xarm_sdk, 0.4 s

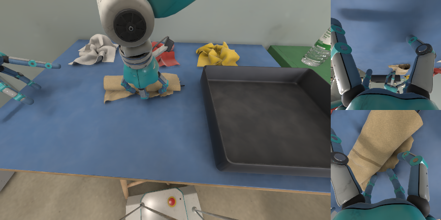R 432 2 22, 29 -5 -96, -94 16 -29, 98, tips 0 -102 103, 41 0 123, 0 10 123, -40 0 123. L 442 300 46, -10 -45 -89, 83 45 -33, 109, tips 0 62 123, 96 0 108, 0 -61 123, -94 0 111. Base. Head -9 52. Camera 151 -11 276, 61 -9 -79, -15 -99 0
right.set_servo_cartesian([431.6, 1.7, 21.5, -163.2, 0.2, -99.7])
right.set_gripper_position(664)
right.move_thumb(0.0, -101.6, 102.9)
right.move_index(40.6, 0.0, 123.5)
right.move_middle(0.0, 10.3, 123.2)
right.move_ring(-40.3, 0.0, 123.4)
left.set_servo_cartesian([442.2, 299.5, 45.5, -159.8, 19.0, 125.5])
left.set_gripper_position(737)
left.move_thumb(0.0, 61.6, 123.3)
left.move_index(96.4, 0.0, 108.4)
left.move_middle(0.0, -61.2, 123.4)
left.move_ring(-93.6, 0.0, 110.9)
base.move(0.0, 0.0, 0.0)
head.move(-8.6, 51.7)

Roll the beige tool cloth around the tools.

right.set_servo_cartesian([434.9, 1.4, 18.1, -163.2, 0.2, -99.7])
right.set_gripper_position(658)
right.move_thumb(0.0, -101.3, 103.2)
right.move_index(40.0, 0.0, 123.4)
right.move_middle(0.0, 10.5, 123.2)
right.move_ring(-39.9, 0.0, 123.4)
left.set_servo_cartesian([442.2, 299.7, 45.3, -159.8, 19.0, 125.5])
left.set_gripper_position(741)
left.move_thumb(0.0, 61.7, 123.3)
left.move_index(95.9, 0.0, 108.9)
left.move_middle(0.0, -61.5, 123.3)
left.move_ring(-95.9, 0.0, 108.6)
base.move(0.1, 0.0, 0.0)
